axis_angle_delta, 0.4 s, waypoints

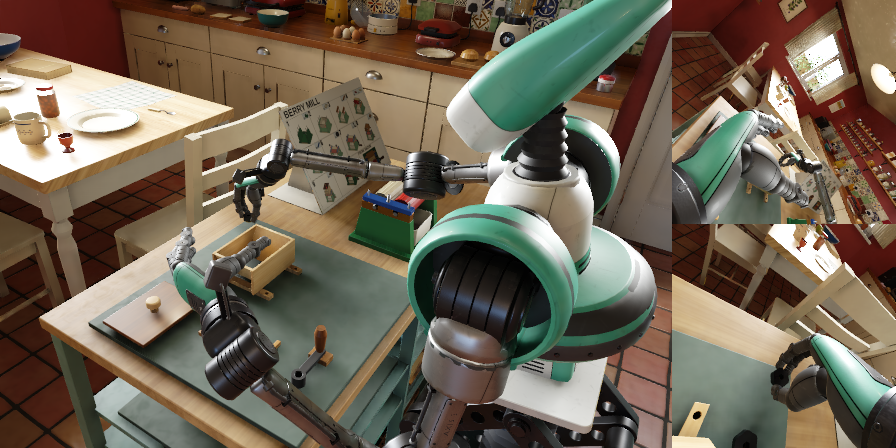R 725 -142 49, 0 0 -100, 97 -23 0, 22, tips 15 29 124, 24 67 126, 6 66 125, -10 40 60, -21 40 54. L 410 280 321, 31 -95 8, -95 -30 12, 96, tips 15 12 123, 21 -106 124, 4 -106 125, -13 -107 122, -28 -104 102. Base. Camera -33 735 738, 42 -74 -52, -85 -52 5

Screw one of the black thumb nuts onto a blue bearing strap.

right position: -0.1 0.0 2.1; rotation: -0.18 0.97 0.18 0.1; gripper: 0.7; thumb: 0.2 1.6 -0.5; index: -0.2 -1.0 -0.3; middle: 0.0 -0.8 -0.3; ring: 0.0 0.1 -0.3; little: 0.0 0.1 -0.2
left position: 0.0 0.0 0.0
base: 0.0 0.0 0.0
